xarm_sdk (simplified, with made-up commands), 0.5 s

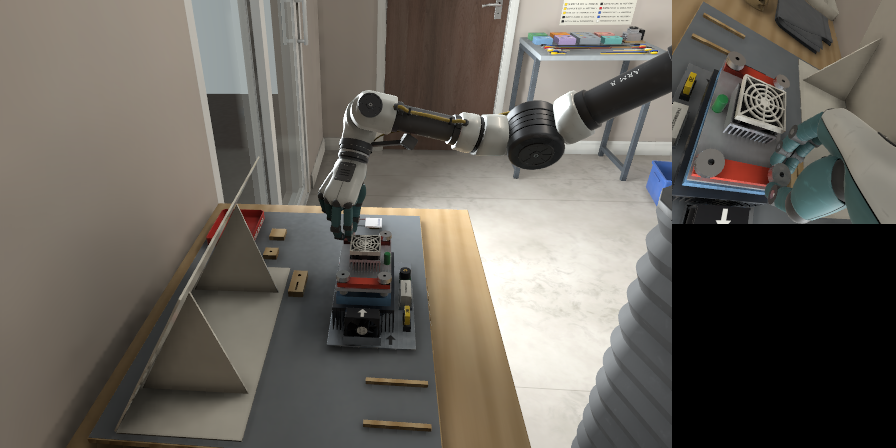R 535 -403 953, 0 0 -100, 59 81 0, 15, tips 16 31 124, 24 61 125, 6 62 125, -10 41 57, -22 42 51. Base. Camera 703 397 1466, -15 -84 -52, -98 19 -2
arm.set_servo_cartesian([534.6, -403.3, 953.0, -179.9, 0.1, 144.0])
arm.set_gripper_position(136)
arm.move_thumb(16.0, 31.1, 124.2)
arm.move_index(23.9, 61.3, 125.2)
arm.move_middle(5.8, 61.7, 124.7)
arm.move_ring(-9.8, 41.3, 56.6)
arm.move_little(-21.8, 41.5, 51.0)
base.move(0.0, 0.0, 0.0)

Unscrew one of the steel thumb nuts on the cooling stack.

arm.set_servo_cartesian([534.9, -403.2, 953.1, -180.1, -0.2, 146.9])
arm.set_gripper_position(3)
arm.move_thumb(15.2, 43.7, 120.8)
arm.move_index(22.6, 54.4, 122.9)
arm.move_middle(5.7, 57.3, 123.2)
arm.move_ring(-9.8, 41.9, 56.1)
arm.move_little(-21.5, 41.6, 50.7)
base.move(0.1, 0.0, 0.0)
